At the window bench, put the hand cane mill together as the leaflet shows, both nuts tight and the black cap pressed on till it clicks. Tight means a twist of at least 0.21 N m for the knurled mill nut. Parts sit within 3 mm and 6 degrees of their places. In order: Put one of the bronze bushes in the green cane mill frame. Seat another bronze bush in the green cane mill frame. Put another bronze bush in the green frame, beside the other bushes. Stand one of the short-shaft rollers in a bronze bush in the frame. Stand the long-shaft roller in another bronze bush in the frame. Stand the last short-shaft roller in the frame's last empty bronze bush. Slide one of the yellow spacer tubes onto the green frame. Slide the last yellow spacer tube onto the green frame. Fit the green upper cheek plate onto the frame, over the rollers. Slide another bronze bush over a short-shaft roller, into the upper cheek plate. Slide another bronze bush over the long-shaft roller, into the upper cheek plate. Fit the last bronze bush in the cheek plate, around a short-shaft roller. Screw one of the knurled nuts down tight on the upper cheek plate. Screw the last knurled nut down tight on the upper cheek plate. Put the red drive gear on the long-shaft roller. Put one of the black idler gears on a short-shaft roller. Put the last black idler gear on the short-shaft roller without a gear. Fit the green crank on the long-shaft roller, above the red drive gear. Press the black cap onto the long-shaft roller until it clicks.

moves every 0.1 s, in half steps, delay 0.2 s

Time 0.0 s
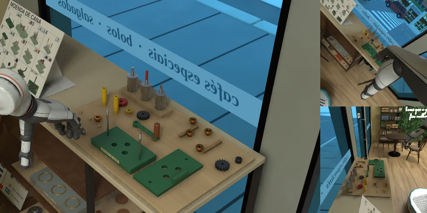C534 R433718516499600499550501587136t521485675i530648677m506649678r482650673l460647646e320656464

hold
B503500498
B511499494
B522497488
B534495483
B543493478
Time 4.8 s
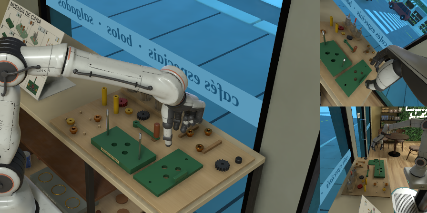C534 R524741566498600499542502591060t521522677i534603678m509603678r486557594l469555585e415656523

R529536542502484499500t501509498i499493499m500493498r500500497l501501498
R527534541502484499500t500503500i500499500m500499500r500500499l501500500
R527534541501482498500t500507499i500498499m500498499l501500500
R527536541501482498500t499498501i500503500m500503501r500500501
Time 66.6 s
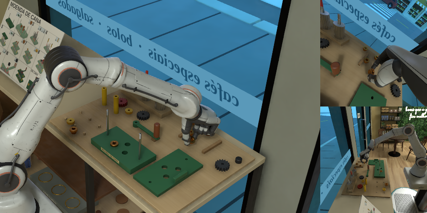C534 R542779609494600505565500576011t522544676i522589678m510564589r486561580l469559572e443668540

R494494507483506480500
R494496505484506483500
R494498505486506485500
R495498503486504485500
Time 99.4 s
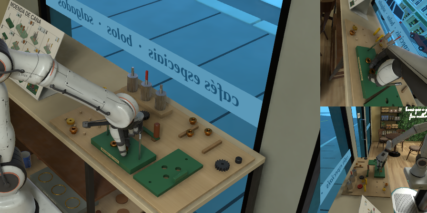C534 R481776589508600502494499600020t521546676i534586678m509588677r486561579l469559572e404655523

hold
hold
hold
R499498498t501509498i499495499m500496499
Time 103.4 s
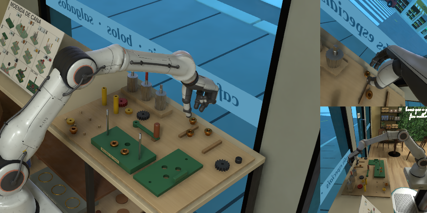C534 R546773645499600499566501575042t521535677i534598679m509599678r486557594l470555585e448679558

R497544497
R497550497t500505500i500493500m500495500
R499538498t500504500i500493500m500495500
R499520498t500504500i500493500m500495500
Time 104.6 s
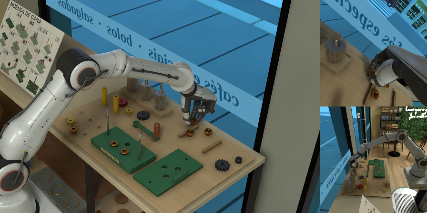C534 R546783645500600499566501576021t522543677i534585678m509587678r486557592l470556583e450681559

Rr500500496l501501496
R498494499t501514496r500501496
R498470499500498500500m500493497r500501496l500501497
R499442498502494501500t501515496r499501496l500501497
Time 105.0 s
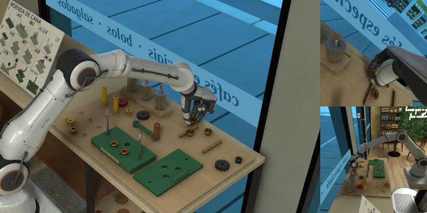C534 R546783645500600499566501576021t521544677i534584678m509587678r486557587l470557578e450681559

R492414491501482502500t501516496r499501496l500501497
R482406484501472502500t501517495i498491497m499492497l500501497
R461424470503462505500t501518495r500502498
R438452455502456507500i498490497r500502498l500501498
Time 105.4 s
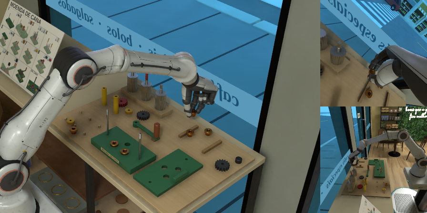C534 R544770644499600500558501581020t521544676i534584678m509587678r486558582l470558574e449678557

R421476441502452507500m500491496
R407486433502448509500t502518495r499502499
R401494427501448511500
R401496427501450511500
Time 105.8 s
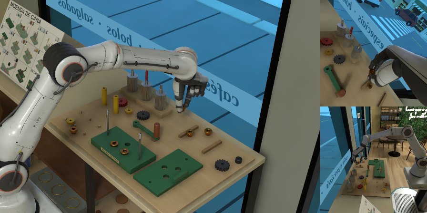C534 R530761634497600500528501596020t521544676i534584678m508587678r486560580l469559572e443671549

R400498429499450512500
R400500429497450512500
R400502429495446511500
R400508431494444513500
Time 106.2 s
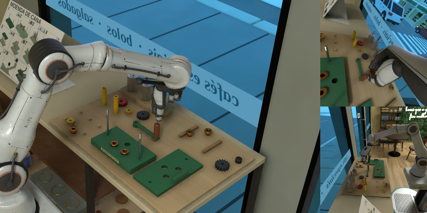C534 R509760618492600499491500600020t521544676i534584678m509587678r485561580l469559572e436665541

R412524438494450513500
R426542447495460511500
R457550470495474509500
R483550489496486507500
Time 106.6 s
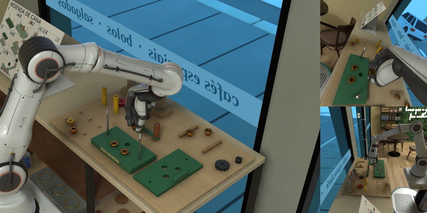C534 R489764604489599494455501589020t521544676i534584678m509587678r485561580l469559572e430662537

R497538497496492505500
R499524498
R498510499500498500500
R498504499
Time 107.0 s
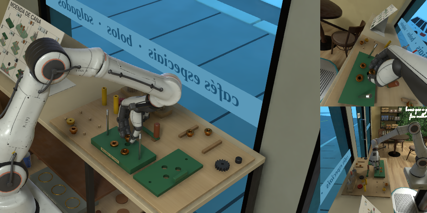C534 R485773602486599491446501584020t521544676i534584678m509587678r485561580l469559572e434664539

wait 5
R499498498
hold
hold
R495502494502500501500
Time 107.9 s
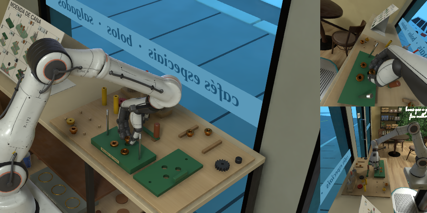C534 R485774602486599491446501584020t521544676i534584678m509587678r485561580l469559572e435664540

R492506491505500504500
R493508494
R497506497
R500504500
R502502501501500498500
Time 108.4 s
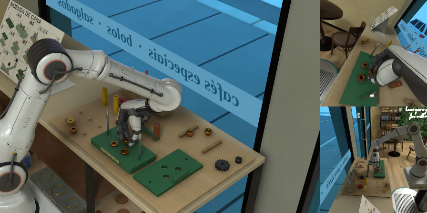C534 R484775601485599493446498584020t521544676i534584678m509587678r485561580l469559572e435664539

R498500499504500493500
R493500496508500486500
R492500493511500483500
R492500491511500483500
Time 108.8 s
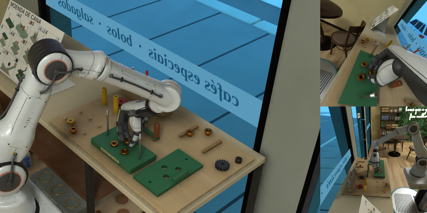C534 R485777601487599494446498584020t521544676i534584678m509587678r485561580l469559572e435664539

R495500494507500490500
hold
hold
Rt501514496i499493498m500494498
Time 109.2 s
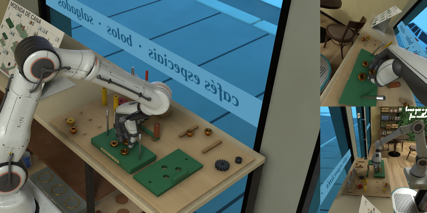C534 R484777600498600501445498584020t521544676i534584678m509587678r485561580l469559572e428661535

R498496499t500505499i500498499m500498499
Rt500499500i500501500m500501500
Rt500499500m500501500
Rt500498500i499502500m500502500
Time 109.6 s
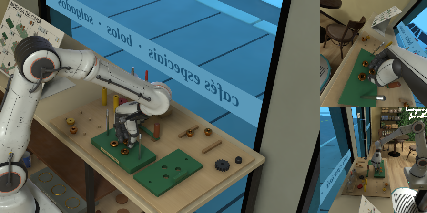C534 R484777601498600501445498584021t521544676i535584678m509588678r485561580l469559572e428661535

Rt500498500i500502500m500502500
Rt500495500i500507500m500505500r500499502l500499502
Rt500497500i500508500m500503500r500500505
Rt500499500m500502500r500499506l500499506
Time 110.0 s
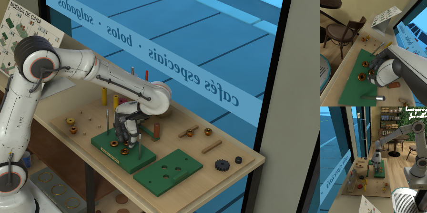C534 R484777601498600501445498584026t521541677i534586678m509590678r485561580l469559572e428661535

Ri499502500r501495506l502496506
R499484498500502500500t501497500i500504500m500505500r500496506l501498508
R499458498t500491500i500509500m500510500r500499506
R506438514501508498500t500489500i500511500m500512500r500501505l500501504
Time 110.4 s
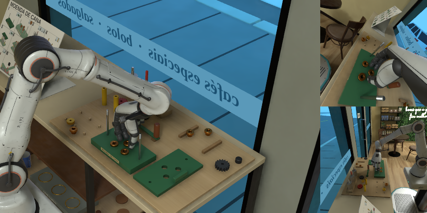C534 R484777601498600501445498584034t521539677i534594678m509593678r486559586l469557578e428661535

R522436546501518498500t500492500m500508500r500500503l501500502
R536444575500526500500r500500502
R545454593498534499500l501499501
R546460599500536500500
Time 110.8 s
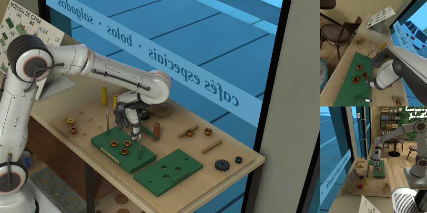C534 R486766605499600501452498588055t521529677i534605678m509605678r486557593l469556584e424659534

R547462602501534498500
R549462602501532496500
R549462602503532497500
R549464602503534497500
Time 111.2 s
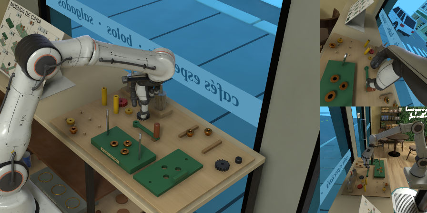C534 R496757626498600499475501597057t521527677i534605678m509606678r486557594l470555585e429662541

R550468600503536497500
R548480598504536495500
R544498592504534495500
R532518568503526497500
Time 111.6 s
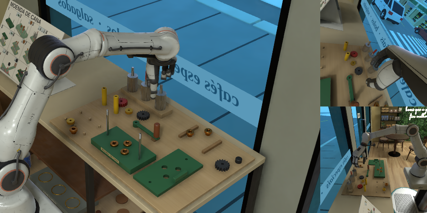C534 R507750648498600498500502600057t521527677i534605678m509606678r486557594l470555585e435668551

R516530530503514497500
R503530503504506495500
R499524496503504497500
R499514498
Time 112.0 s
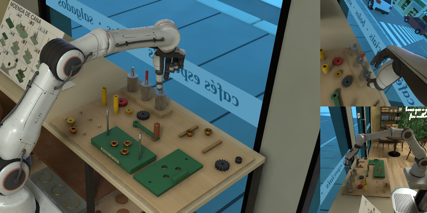C534 R514753663498600498519502598057t521527677i534605678m509606678r486557594l470555585e440674559

R501510498501502498500
hold
hold
hold
